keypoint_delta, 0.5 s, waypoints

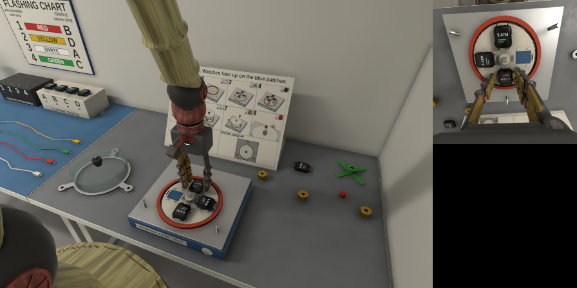R -68 531 515, 0 100 0, -92 0 39, 47. Base. Camera 1393, -2 61 79, 100 3 0

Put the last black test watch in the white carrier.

R586478520512500523487500477
